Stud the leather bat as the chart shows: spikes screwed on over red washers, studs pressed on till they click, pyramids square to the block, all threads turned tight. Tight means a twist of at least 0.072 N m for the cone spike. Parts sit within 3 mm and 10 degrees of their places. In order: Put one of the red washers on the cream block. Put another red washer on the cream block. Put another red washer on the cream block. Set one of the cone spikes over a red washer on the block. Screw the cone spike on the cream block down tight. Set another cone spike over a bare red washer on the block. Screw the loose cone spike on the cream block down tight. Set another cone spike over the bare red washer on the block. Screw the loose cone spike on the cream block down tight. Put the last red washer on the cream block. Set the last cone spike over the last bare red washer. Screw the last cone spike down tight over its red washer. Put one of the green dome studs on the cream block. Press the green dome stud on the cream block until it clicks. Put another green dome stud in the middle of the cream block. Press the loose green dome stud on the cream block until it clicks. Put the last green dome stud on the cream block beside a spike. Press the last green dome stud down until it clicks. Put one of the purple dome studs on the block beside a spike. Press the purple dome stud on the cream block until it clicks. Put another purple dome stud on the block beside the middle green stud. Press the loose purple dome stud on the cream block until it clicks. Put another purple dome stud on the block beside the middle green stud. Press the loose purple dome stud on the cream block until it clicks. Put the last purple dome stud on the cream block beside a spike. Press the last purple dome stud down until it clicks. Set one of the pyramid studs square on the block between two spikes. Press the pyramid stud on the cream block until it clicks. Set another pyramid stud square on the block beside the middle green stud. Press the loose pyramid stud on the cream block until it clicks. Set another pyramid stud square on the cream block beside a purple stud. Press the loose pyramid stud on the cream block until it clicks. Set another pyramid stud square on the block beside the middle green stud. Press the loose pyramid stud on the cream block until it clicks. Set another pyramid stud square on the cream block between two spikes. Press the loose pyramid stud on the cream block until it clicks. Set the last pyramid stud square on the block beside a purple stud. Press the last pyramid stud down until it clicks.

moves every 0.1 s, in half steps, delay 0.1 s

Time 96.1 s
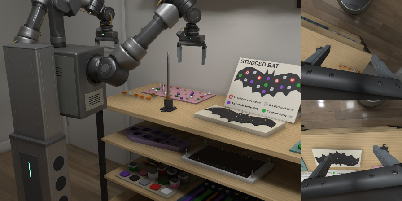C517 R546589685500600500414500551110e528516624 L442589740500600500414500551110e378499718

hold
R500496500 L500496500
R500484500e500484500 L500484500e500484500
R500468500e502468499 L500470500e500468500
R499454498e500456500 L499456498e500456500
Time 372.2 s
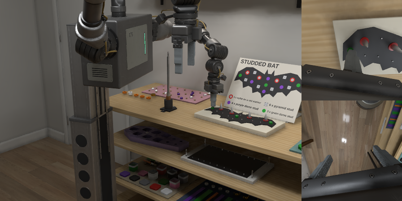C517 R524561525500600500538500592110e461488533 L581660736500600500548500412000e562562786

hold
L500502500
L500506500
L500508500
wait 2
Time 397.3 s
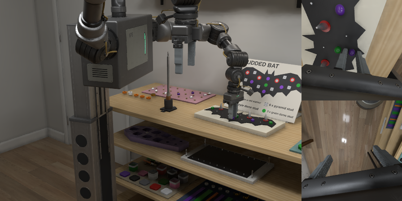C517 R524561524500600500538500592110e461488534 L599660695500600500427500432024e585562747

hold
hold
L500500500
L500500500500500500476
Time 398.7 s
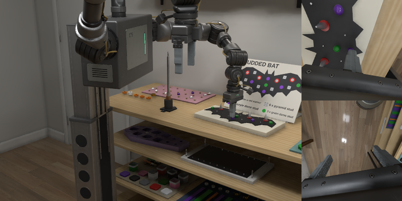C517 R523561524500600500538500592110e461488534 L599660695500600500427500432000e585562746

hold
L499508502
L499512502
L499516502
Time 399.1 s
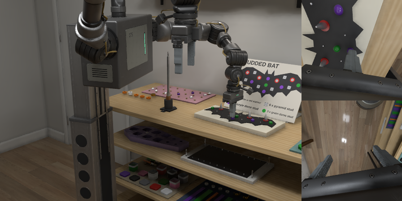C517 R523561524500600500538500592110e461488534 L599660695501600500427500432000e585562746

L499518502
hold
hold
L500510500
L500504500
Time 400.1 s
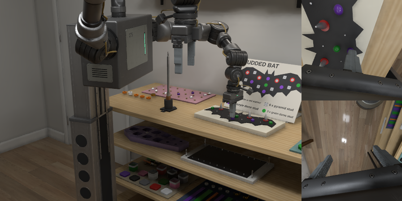C517 R523561524500600500538500592110e461488534 L599661695500600500427500432000e585562746

L499472504
L496450516
L491438535500498500510
L483452564500494500507
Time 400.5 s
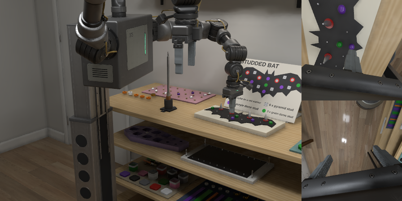C517 R524561524500600500538500592110e461488534 L598652698500600500427500431000e584557751

L477474592499490502508e465478589
L472492609499490502500
L473498612500490500505
L472502609502490501500
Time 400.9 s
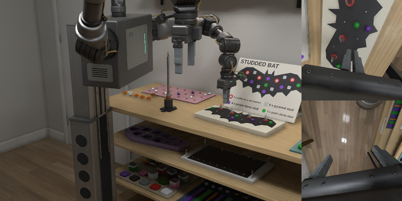C517 R524561525500600500538500592110e461488534 L592648719500600499432500426008e574554771

L473500607502490501500
L474500606500490500500
L472500609500490500504
L472500609500490500500
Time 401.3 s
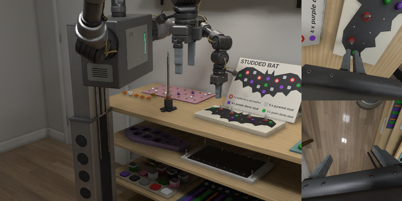C517 R524561524500600500538500592110e461488533 L586648745500600500439500421012e558555790

L472500609500490500500
L472500609502490501500
L473500607502490501505
L472500609500490500500
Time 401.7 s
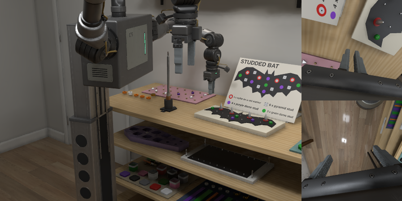C517 R524561525500600500538500592110e461488533 L580648768500600500445500417017e540556803

L473500607500490500500
L472500609500490500500e422510529
L473500607502490501505
L474500606502490501500
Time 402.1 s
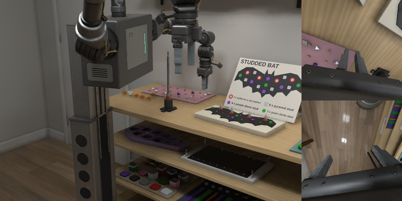C517 R523561525500600500538500592110e461488533 L575648788500600499450499413022e523558810

L473500607502490501500e449490514
L473500607501490498500e456486513
L473500607501490498504e464484510
L473502608500490500500
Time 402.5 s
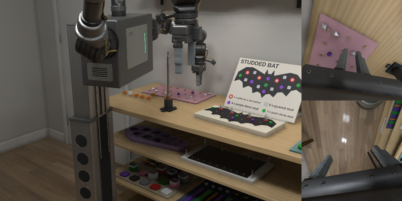C517 R523561525500600500538500592110e461488533 L568648814500600499457499409026e513556813

L474506604502490501500
L480524584502492501500
L485542561503494499500
L493546534
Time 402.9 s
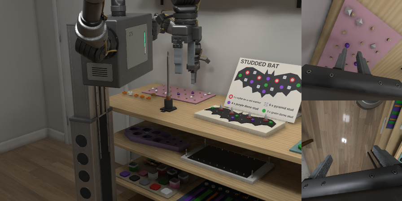C517 R523561525500600500538500592110e461488533 L564653830500600500462500407026e514555813

L497534512
L500518500500500500500
hold
hold
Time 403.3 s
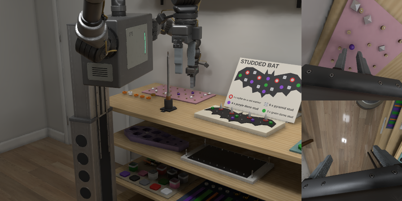C517 R524561525500600500538500592110e461488533 L564658831500600500462500407026e516556812

L500500500
hold
L500508500
L500516500
L500524500e509514499
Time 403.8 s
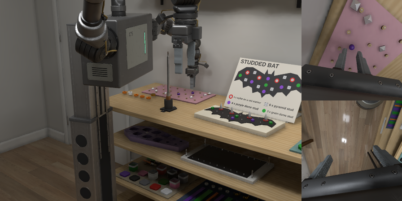C517 R524561525500600500538500592110e461488533 L564660831500600500462500407026e517556812

L500530500e512510496
L500532500e515508495
L500528500
L503520499
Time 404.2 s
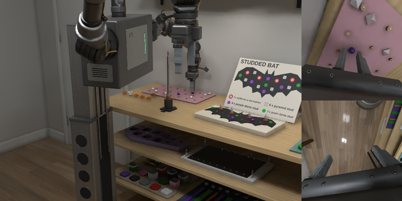C517 R524561525500600500538500592110e461488534 L564667831500600500462500407026e520558811

L500514500
hold
hold
hold
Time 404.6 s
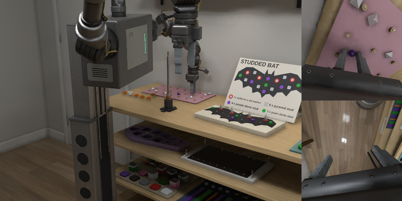C517 R524561525500600500538500592110e461488534 L564668831500600500462500407026e521558811

L498500499500500500474
hold
hold
hold
hold
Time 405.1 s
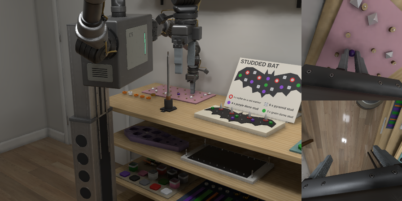C517 R524561525500600500538500592110e461488534 L564668831500600500462500407017e521558811

hold
L500486500
L500468500
L501446498
L503428493
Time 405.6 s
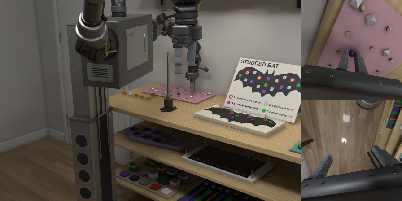C517 R524561525500600500538500592110e461488534 L564660831500600500462500407017e517557812

L512424470
L522434444
L532458418
L538486403
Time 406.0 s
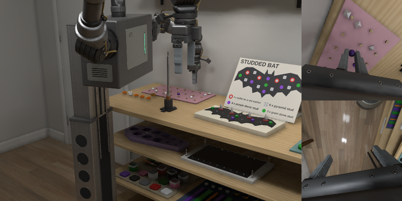C517 R523561525500600500538500592110e461488534 L568648821500600500462500407017e513554813

L543500396
L540500398
L540500398
L538500397
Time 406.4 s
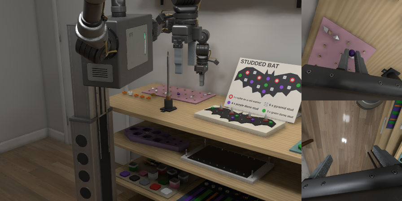C517 R524561525500600500538500592110e461488534 L577648799500600500463500407017e523555810

L540500398
L540500398
L540500398
L540500398
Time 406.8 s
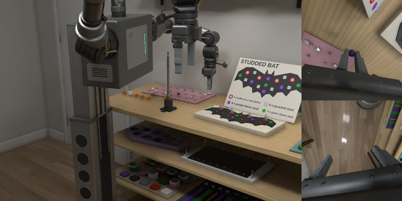C517 R524561525500600500538500592110e461488534 L586648777500600500463500407017e537556804

L538498399
L538498397e579502452
L540500398e580496443
L542500398e576500438
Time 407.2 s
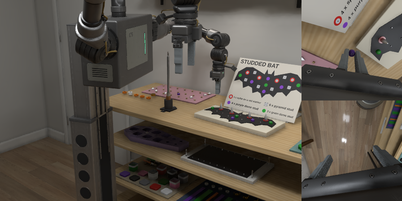C517 R524561525500600500538500592110e461488534 L594648755500600500463500407017e554557794

L540500399
L538500399
L540498399
L540498399e564494418
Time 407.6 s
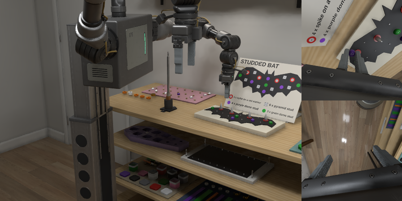C517 R524561525500600500538500592110e461488534 L603648731500600500463500407017e569558779

L538500397e560486412
L540502399e555494410
L533514416e545506419
L526526433
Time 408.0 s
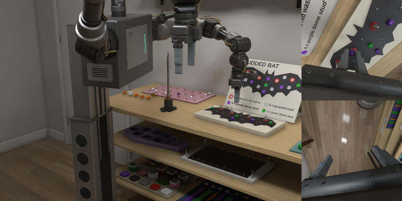C517 R524561524500600500538500592110e461488533 L610650713499600500463500407017e580557760

L515532463
L506530485
L501518498
hold
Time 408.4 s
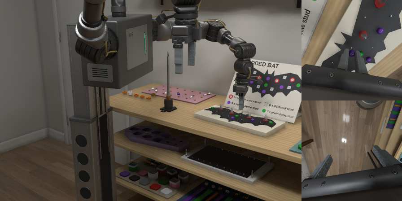C517 R524561525500600500538500592110e461488534 L612655708500600500462500407017e583560754

hold
hold
L500508500
L499518502
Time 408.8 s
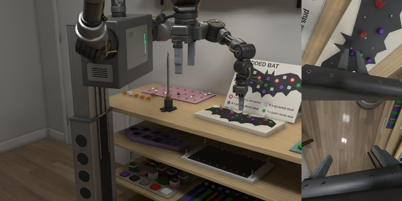C517 R523561524500600500538500592110e461488534 L612656708500600500462500407017e583561754

L499526502
L499528502
L500524500
L500516500
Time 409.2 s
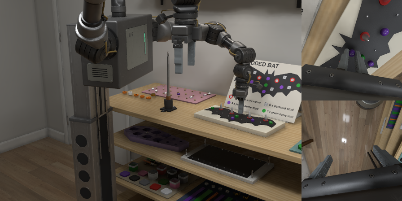C517 R524561525500600500538500592110e461488534 L612661708500600500462500407017e583564753

L500512500
L500510500
hold
L500504500
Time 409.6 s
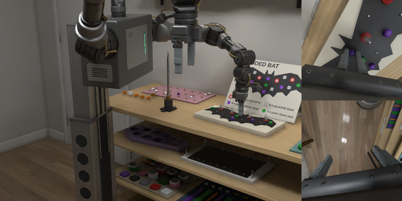C517 R523561524500600500538500592110e461488534 L612663708500600500462500407017e583565753

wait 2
L500502500500500500510
L500500500500500500507
L500490500
L498480499
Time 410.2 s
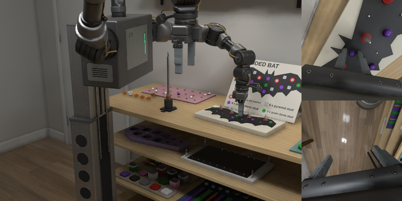C517 R524561525500600500538500592110e461488534 L613662708500600500462500407024e583565753

L497480497
L498486495
hold
hold
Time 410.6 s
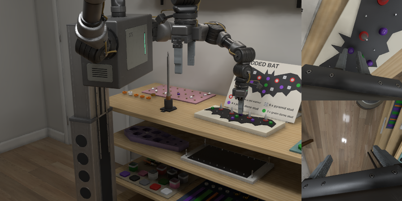C517 R523561524500600500538500592110e461488534 L612659708500600500462500407024e583563753

hold
L498500499500500500476
hold
hold
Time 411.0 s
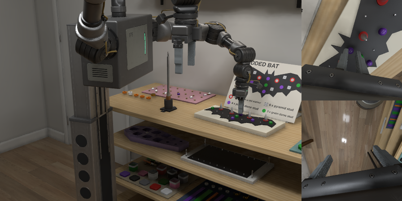C517 R524561525500600500538500592110e461488534 L612659707500600500462500407005e583563753

hold
hold
hold
L500502500
L500506500
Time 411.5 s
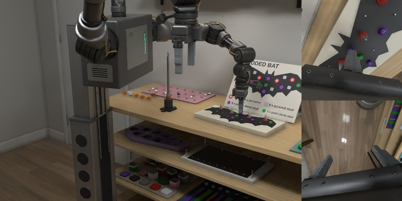C517 R524561525500600500538500592110e461488534 L612660707500600500462500407000e583563753

L500508500
hold
hold
hold
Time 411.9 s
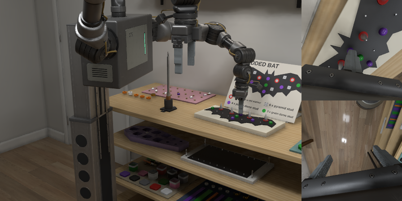C517 R523561524500600500538500592110e461488534 L612660707500600500462500407000e583564753

L500508500
L500512500
L500514500
L500518500
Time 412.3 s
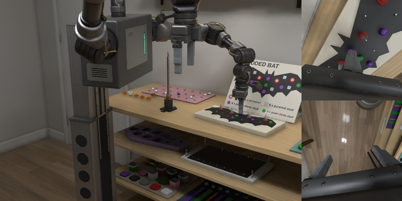C517 R523561524500600500538500592110e461488533 L612661707500600500463500407000e583564753

hold
hold
L500510500
L500504500
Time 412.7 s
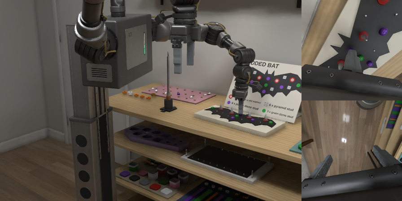C517 R523561524500600500538500592110e461488533 L612661707500600500462500407000e583564753

L500502500
hold
hold
L500488500
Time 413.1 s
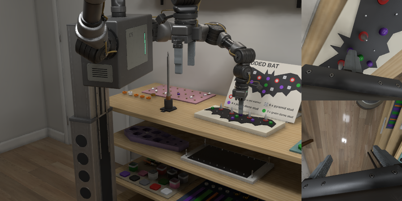C517 R523561525500600500538500592110e461488534 L612660707500600500462500407000e583564753

L499472502
L495450513500498500500
L483440528500494500510
L465452555500488500507
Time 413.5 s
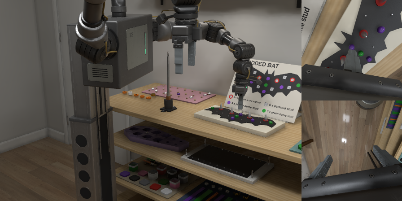C517 R524561524500600500538500592110e461488534 L610650711500600500465500406000e581559758

L451474582500482500500
L446490595499480502500
L444498594499480502505e445492586
L444502594500480500500
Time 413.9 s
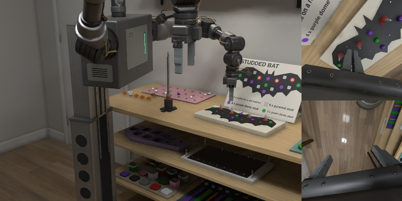C517 R524561525500600500538500592110e461488534 L598648731500600500479500402008e571557776

L444500594500480500505
L442500593501480503500
L441500595501480503503
L443500596500480500500
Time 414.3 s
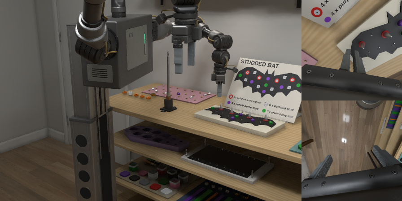C517 R523561524500600500538500592110e461488534 L587648748500600500492500400012e554557793

L445500597500480500500
L444500594500480500500
L442500593500480500505
L443500591500482500500
